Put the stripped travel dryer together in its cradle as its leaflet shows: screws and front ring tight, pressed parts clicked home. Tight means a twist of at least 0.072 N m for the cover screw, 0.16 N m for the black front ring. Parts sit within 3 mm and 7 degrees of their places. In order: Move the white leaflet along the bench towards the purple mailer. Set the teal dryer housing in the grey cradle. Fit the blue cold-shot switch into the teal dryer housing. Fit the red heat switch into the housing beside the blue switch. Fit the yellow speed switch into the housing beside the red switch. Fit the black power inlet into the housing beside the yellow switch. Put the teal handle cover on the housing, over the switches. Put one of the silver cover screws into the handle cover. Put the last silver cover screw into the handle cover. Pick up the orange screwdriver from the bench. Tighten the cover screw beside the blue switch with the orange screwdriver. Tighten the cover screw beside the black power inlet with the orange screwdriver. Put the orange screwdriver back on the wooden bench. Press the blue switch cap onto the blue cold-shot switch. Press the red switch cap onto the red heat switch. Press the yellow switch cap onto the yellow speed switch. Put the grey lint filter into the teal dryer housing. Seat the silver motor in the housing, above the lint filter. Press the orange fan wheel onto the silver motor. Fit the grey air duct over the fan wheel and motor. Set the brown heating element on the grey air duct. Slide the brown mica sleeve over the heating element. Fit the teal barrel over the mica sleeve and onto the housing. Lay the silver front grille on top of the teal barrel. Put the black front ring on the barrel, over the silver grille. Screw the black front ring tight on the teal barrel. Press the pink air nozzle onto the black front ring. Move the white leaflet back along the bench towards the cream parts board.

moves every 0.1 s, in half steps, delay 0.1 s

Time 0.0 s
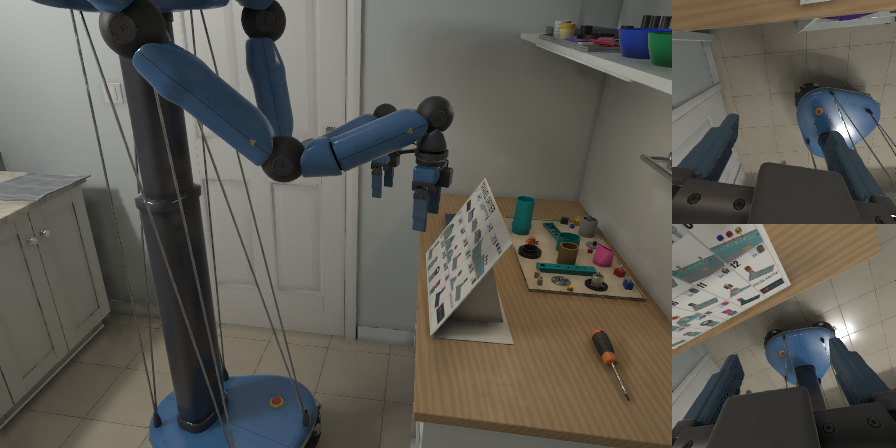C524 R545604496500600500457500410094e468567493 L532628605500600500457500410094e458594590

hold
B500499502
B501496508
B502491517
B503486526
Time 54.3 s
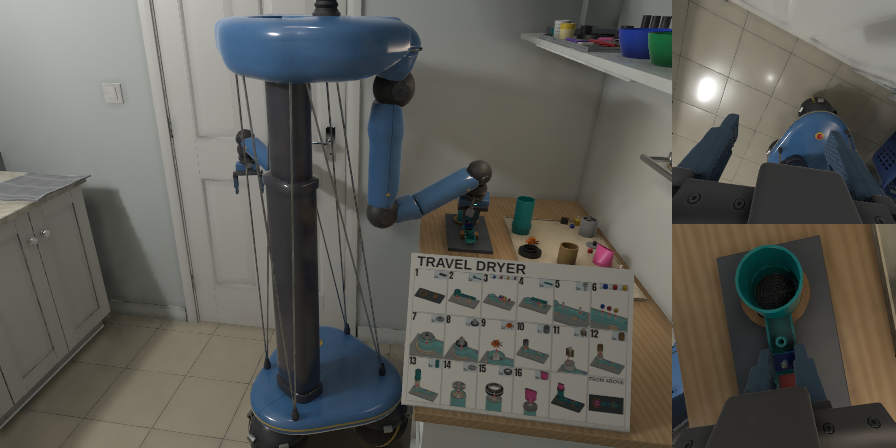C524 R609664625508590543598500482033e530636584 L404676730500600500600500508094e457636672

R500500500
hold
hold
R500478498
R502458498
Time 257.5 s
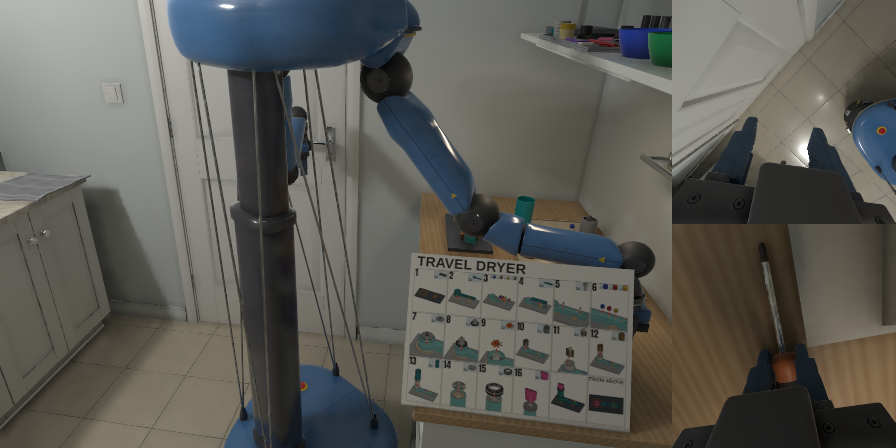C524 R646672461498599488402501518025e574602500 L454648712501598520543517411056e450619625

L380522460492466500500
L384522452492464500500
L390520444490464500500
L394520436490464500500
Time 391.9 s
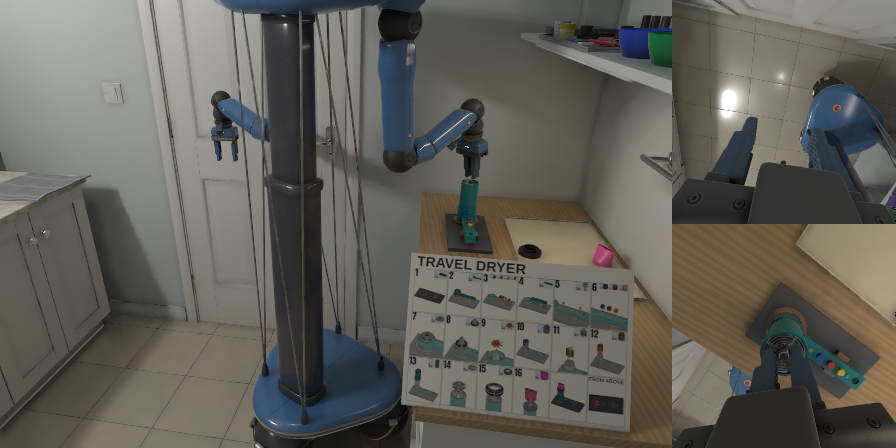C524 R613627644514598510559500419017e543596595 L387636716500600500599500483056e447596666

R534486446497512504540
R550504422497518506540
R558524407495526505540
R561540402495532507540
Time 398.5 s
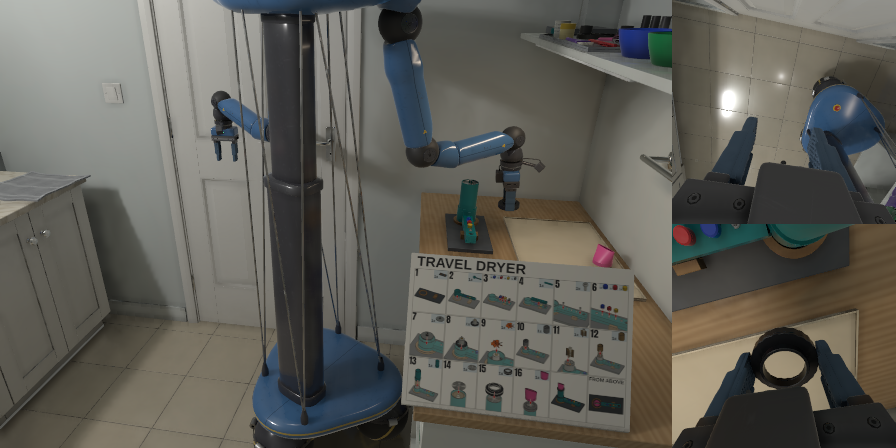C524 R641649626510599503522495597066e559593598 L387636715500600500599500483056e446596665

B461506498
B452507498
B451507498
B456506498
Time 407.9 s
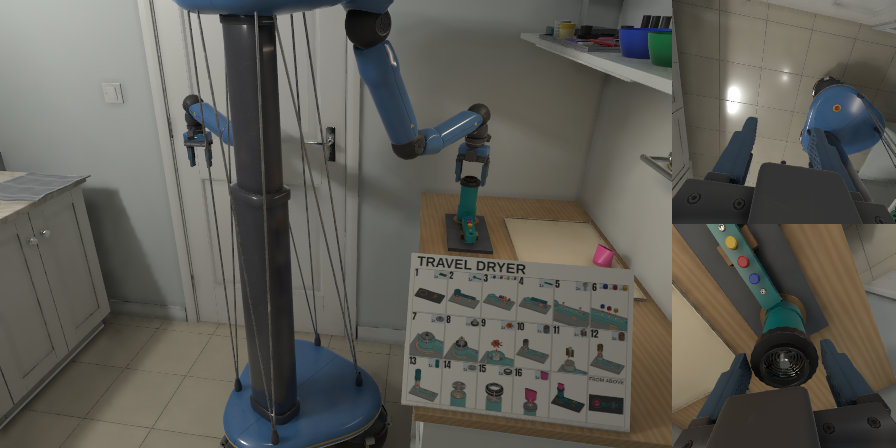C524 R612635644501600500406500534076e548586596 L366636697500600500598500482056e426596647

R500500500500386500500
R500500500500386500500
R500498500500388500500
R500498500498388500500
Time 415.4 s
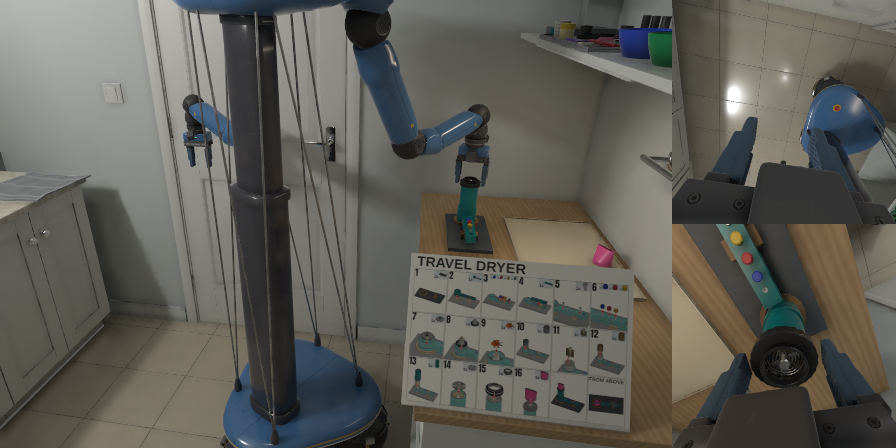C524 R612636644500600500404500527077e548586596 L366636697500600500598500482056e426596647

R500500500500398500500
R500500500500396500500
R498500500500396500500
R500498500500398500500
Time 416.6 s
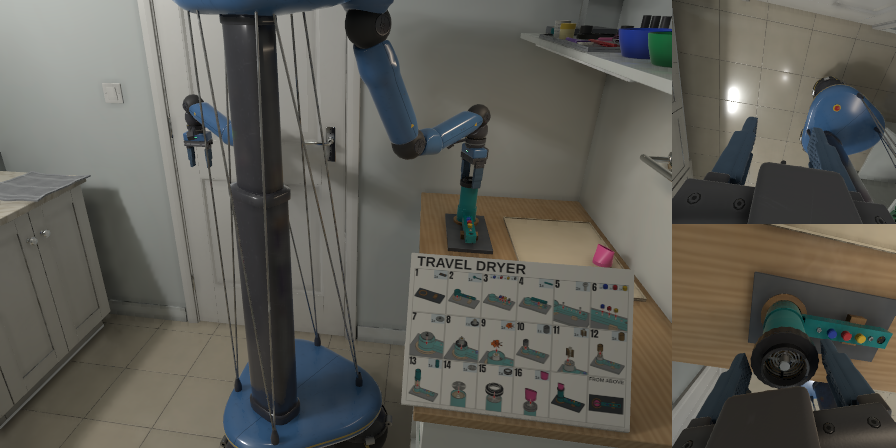C524 R612636644500600500521500402068e548586596 L366636697500600500598500482056e426596647

R500500500500500500460
R500500500500500500490
R500500500500500500490
R500500500500500500490
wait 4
R500500500500546500500
R500502500500590500500
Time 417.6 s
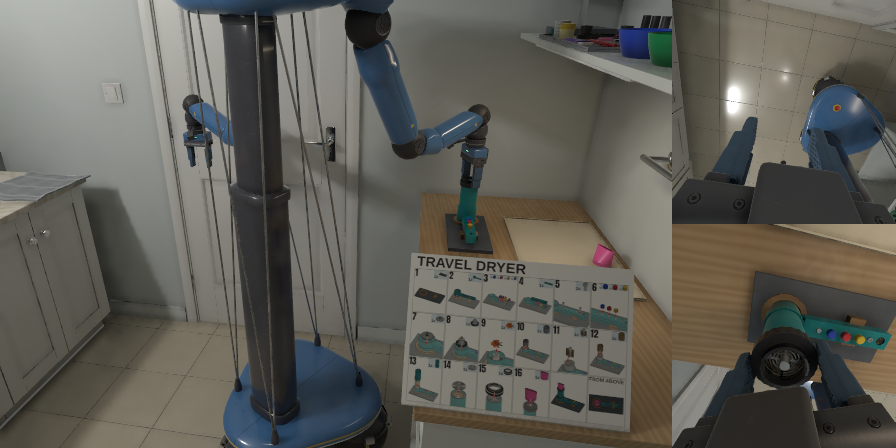C524 R612636644500600500516500401067e548586596 L366636697500600500598500482056e426596647

R500502500500602500500
R500502500500604500500
R500502500500606500500
R500502500500604500500
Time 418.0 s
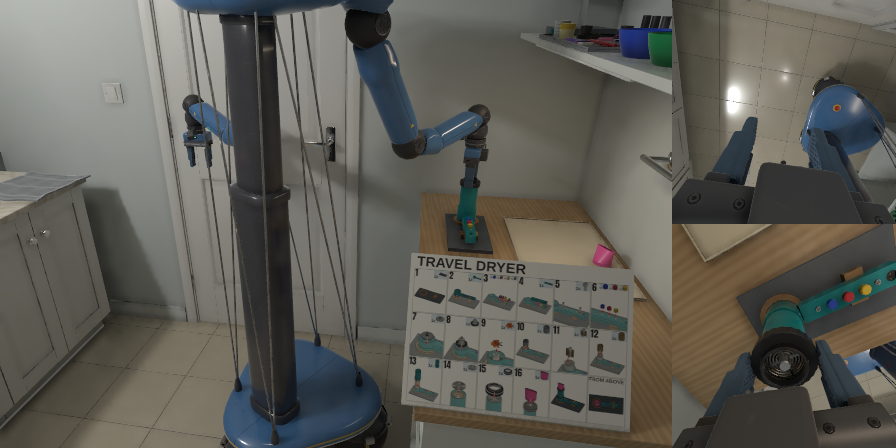C524 R612636644500600500450500413067e548586596 L366636697500600500598500482056e426596647

R500502500500604500500
R500502500500598500500
R500502500500560500500
R500502500500522500500
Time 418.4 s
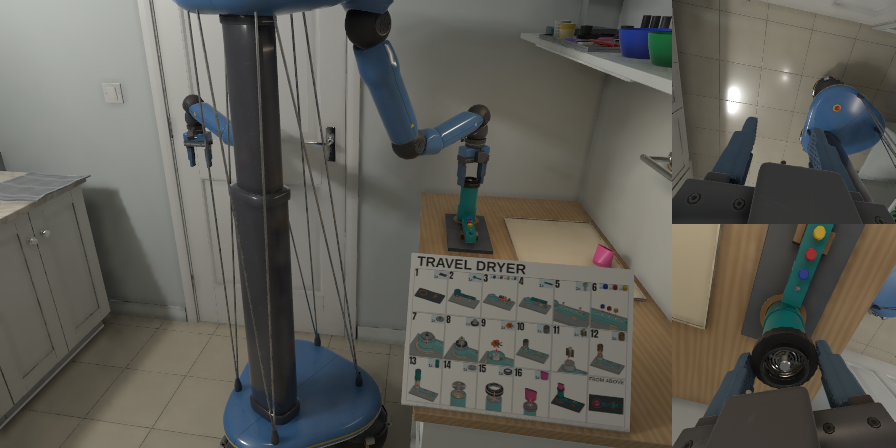C524 R612636644500600500403500478067e548586596 L366636697500600500598500482056e426596647

hold
hold
R498500500
R498498500500502500510
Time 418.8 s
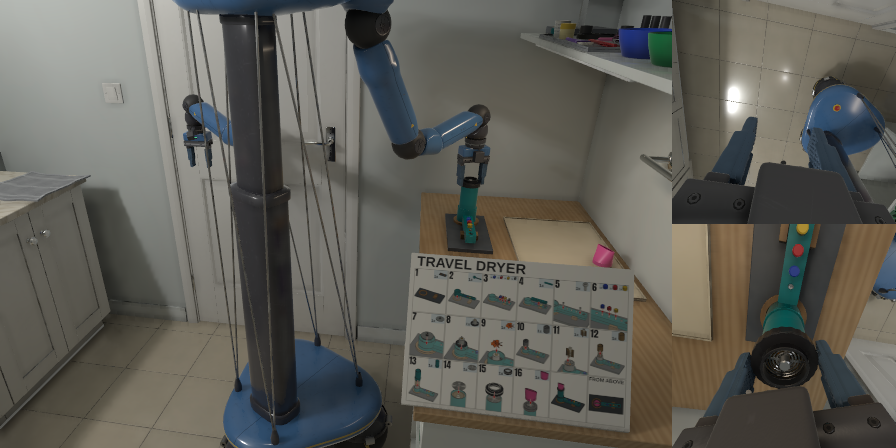C524 R612636644500600500402500482067e548586596 L366636697500600500598500482056e426596647

R500498500500502500508
hold
hold
hold
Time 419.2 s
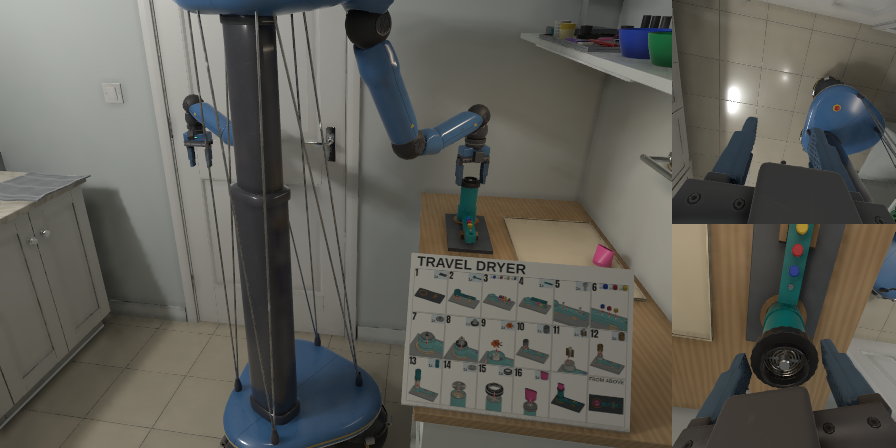C524 R612636644500600500402500482075e548586596 L366636697500600500598500482056e426596647

hold
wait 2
R500478500
R500454500500496498500
R508426503491480491500
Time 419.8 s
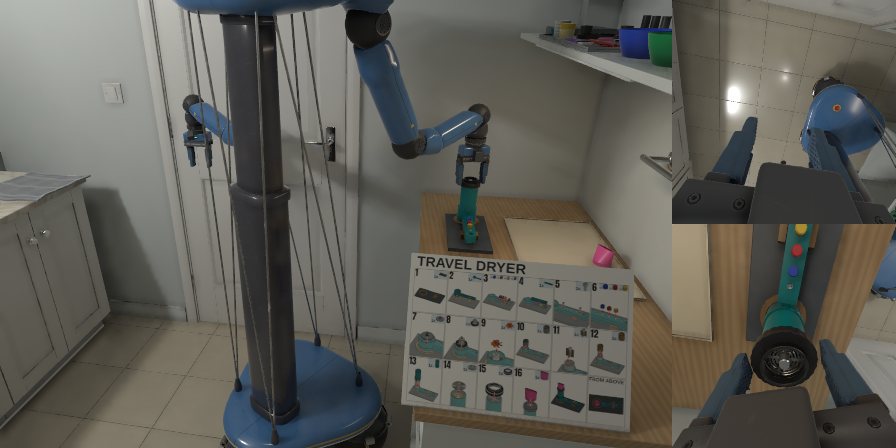C524 R612632644501600500402501482075e549586597 L366636697500600500598500482056e426596647

R515406506482462481495
R521398511476444472500
R522398513469432463500
R522390515469428459500
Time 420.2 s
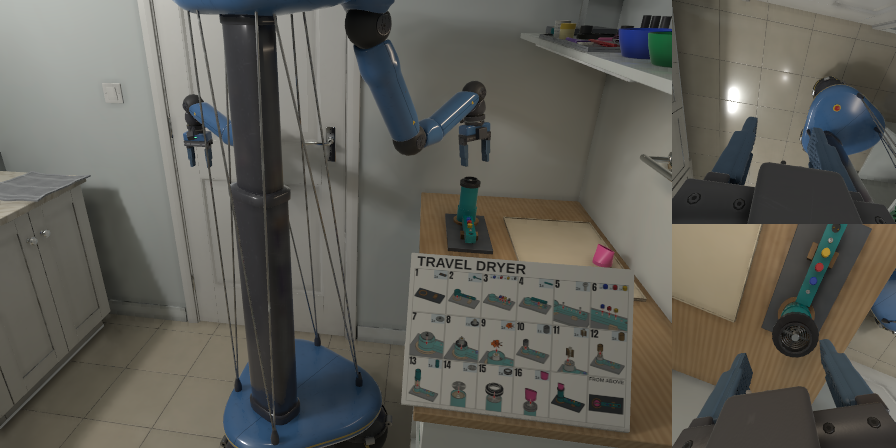C524 R615612646520597489414512450075e548584603 L366636697500600500598500482056e426596647

R520380515472428458500
R516372514476430456500
R514366516482430457500
R511362520489432460500
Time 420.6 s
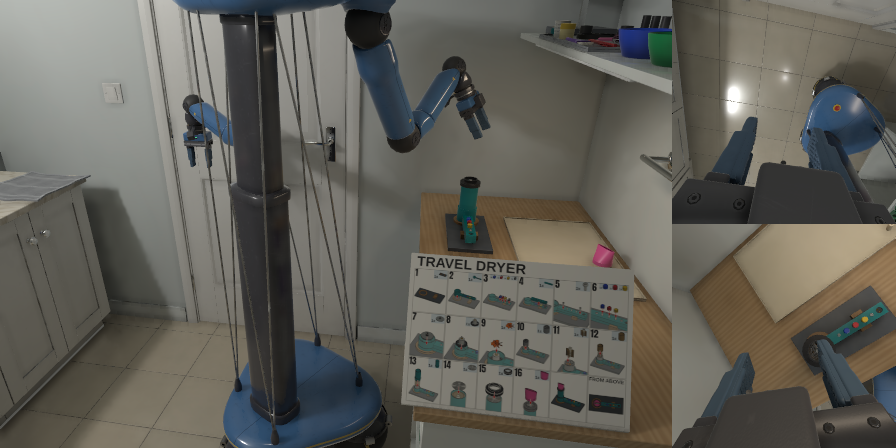C524 R619585650555583492459519411070e545584606 L366636697500600500598500482056e426596647

R507364521497438463500
R505364523503444466500
R503368521504452470500
R500382518505464478500
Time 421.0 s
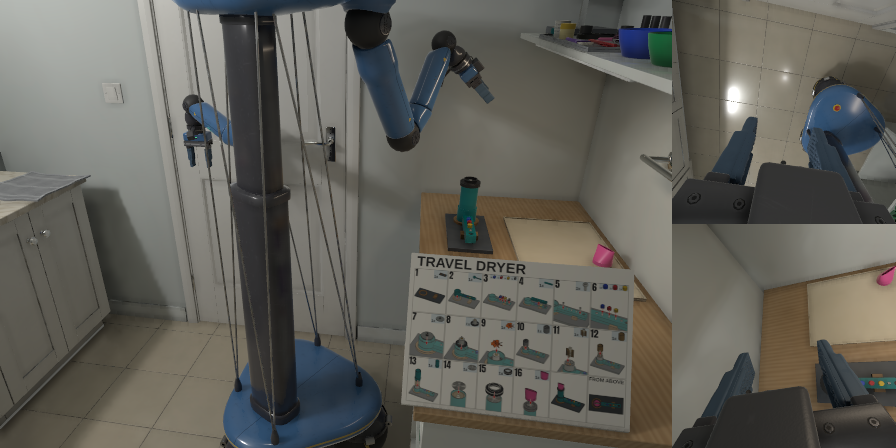C524 R620559654572567517503522402070e546583607 L366636697500600500598500482056e426596647

R498404514506476489500
R499428510503486494500
R501452504501494496500
R502478502
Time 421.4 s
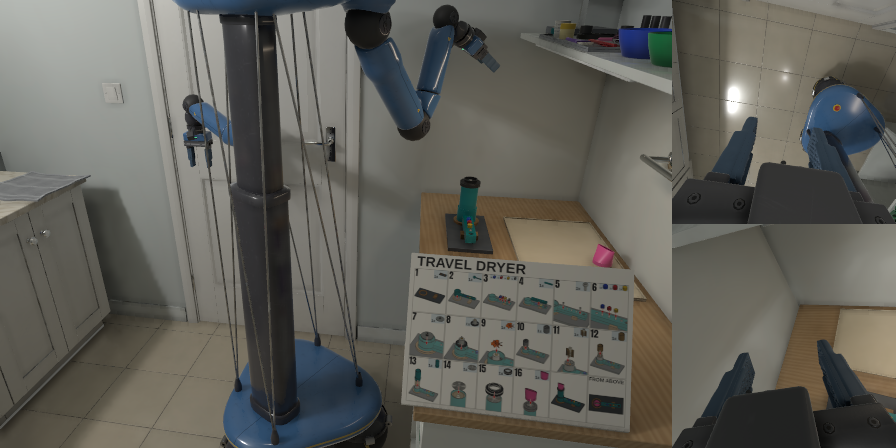C524 R620536657574558535526523406070e556575614 L366636697500600500598500482056e426596647

R500494500
hold
hold
hold
R500504500 L500504500
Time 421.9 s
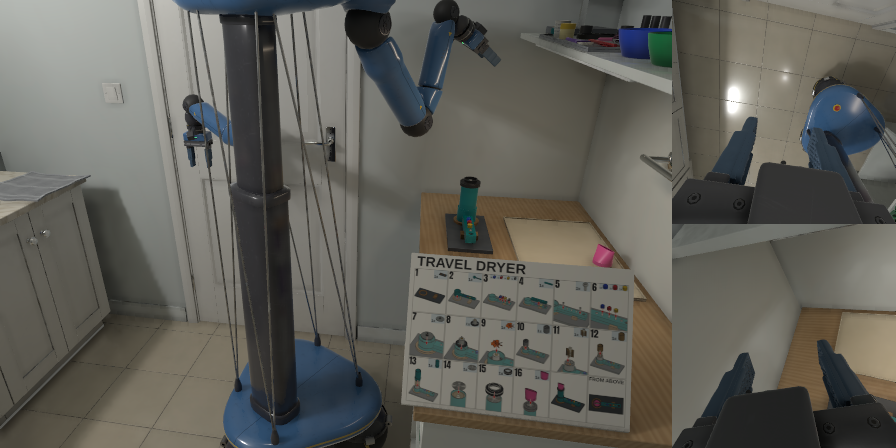C524 R620534657574558535526523406070e556574615 L366636697500600500598500482056e426596647

R500510500e500512498 L500510500e500510500
R500518500e502520500 L500518500e500520500
R500524500e502526500 L500524500e500528500
R500530500e502532500 L500530500e500534500
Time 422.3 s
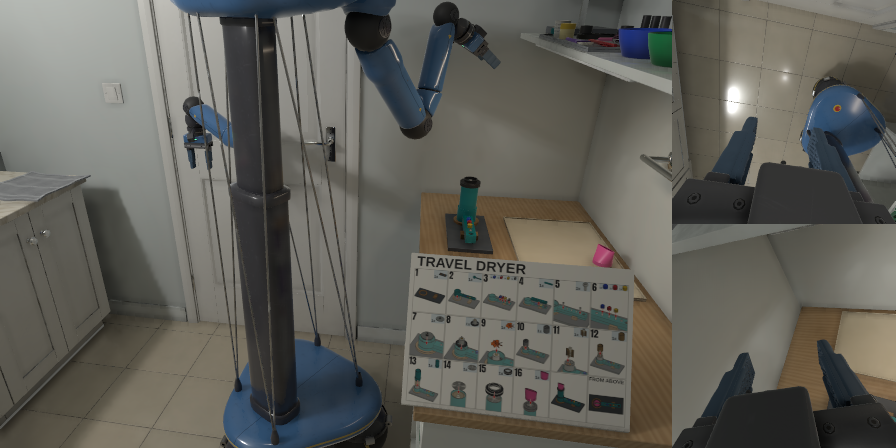C524 R620537657574558535526523406070e556578614 L366639697500600500598500482056e426600647

R500538500e502538500 L500538500e500540500
R500544500e498544498 L500544500e500542500
R500550500e495548493 L500550500e502542498
R500548500e495546493 L500550500e502540498
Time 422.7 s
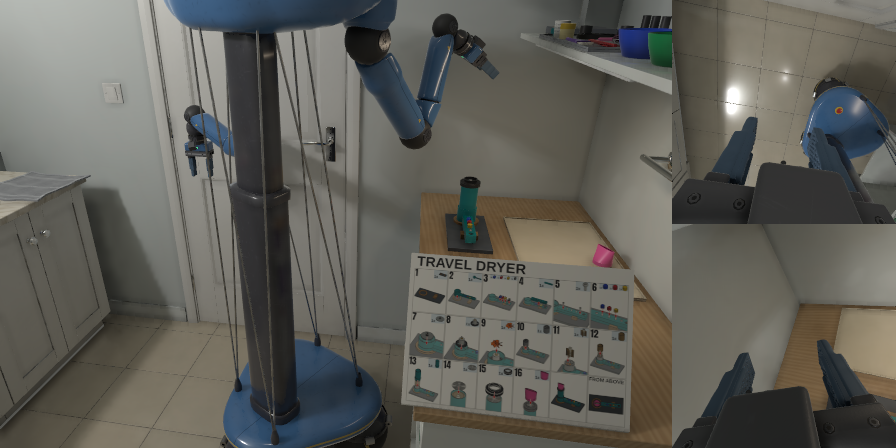C524 R620547657574558535526523406070e555588614 L366648697500600500598500482056e426609646

R500542500e499542496 L500542498e500540500
R500538500e500540498 L500536498e500540500
R500538498e500540498 L500538500e500540500
R500536498e502538500 L500538500e500540500
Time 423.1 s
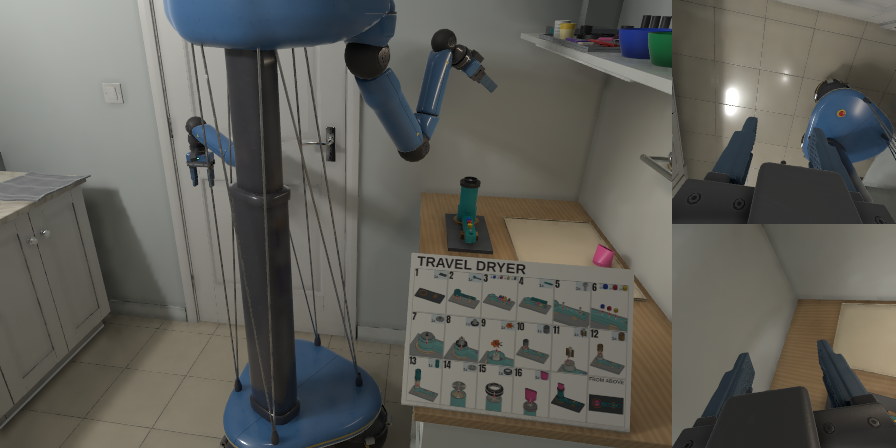C524 R620555657574558535526523406070e555595614 L366657697500600500598500482056e426615646

R500538500e502540500 L500538500e500540500
R500540500e500542498 L500540500e500540500
R498540500e500542498 L500540500e500540500
R498540500e500542498 L500540500e500540500
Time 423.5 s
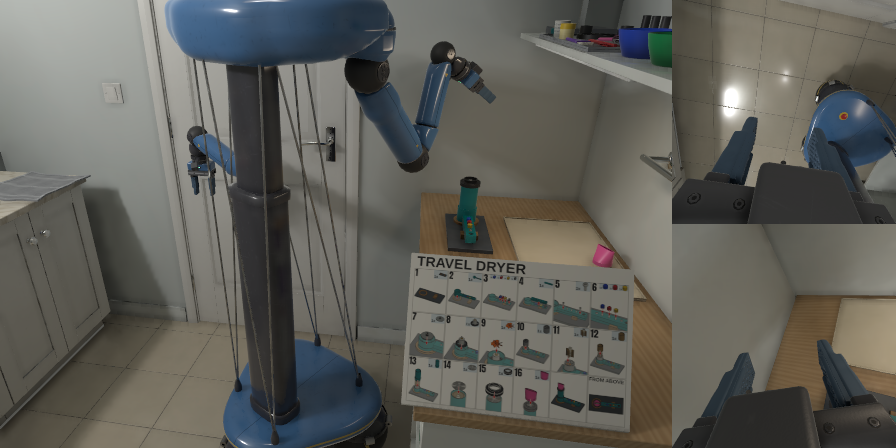C524 R620564657574558535526523406070e555604614 L366666697500600500598500482056e426624646

R500540500e500540498 L500538500e500540500
R500538500e502540500 L500538500e500540500
R500536500e502538500 L500538500e500540500
R500536500e502538500 L500538500e500540500
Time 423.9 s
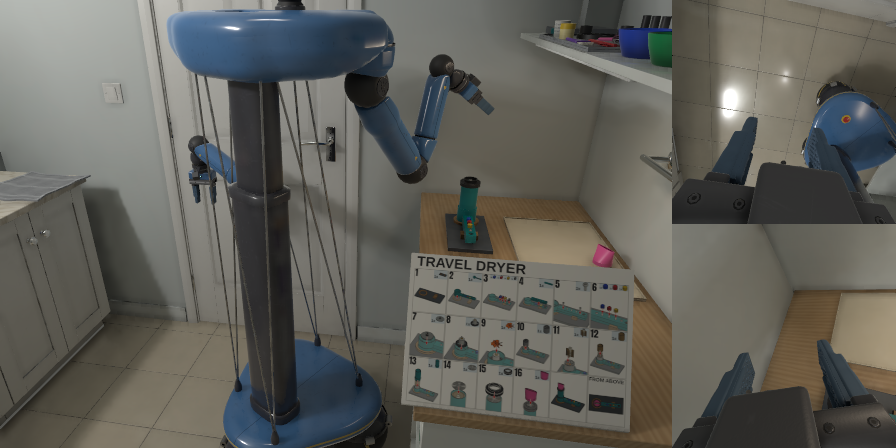C524 R620574657574558535526523406070e555615614 L366676697500600500598500482056e426635646

R500540500e500542498 L500540500e500540500
R500542500e500542498 L498540500e500540500
R500538500e500540498 L498538500e500540500
R500536500e502538500 L500536500e500540500
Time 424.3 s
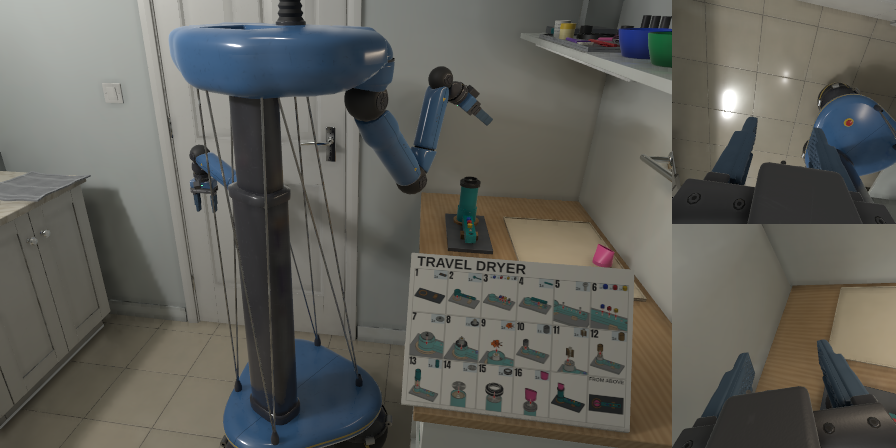C524 R620583657574558535526523406070e555624614 L366685697500600500598500482056e426644646

R500540498e500540498 L500538500e500540500
R500540498e500540498 L500540500e500540500
R500540500e500540498 L500540498e500540500
R500540500e500540498 L500540498e500540500
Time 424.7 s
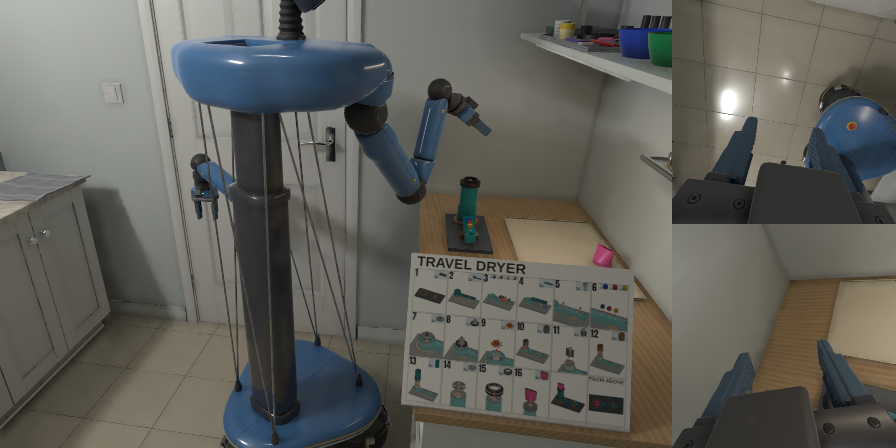C524 R620592657574558535526523406070e555632614 L366694697500600500598500482056e426653646

R500540500e500542498 L500540500e500540500
R500538500e500540500 L500540500e500540500
R500538500e502540500 L500538500e500540500
R498538500e500540500 L500538500e500540500
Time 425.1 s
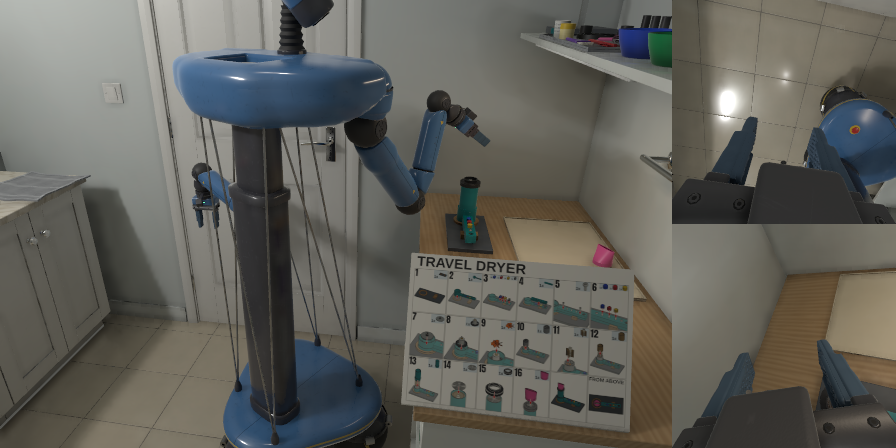C524 R620600657574558535526523406070e555639613 L366702697500600500598500482056e426660646

R498538500e500540498 L500538500e500540500
R500538500e502540500 L500538500e500540500
R500540500e502540498 L500540500e500540500
R500538500e502540498 L500538500e500540500
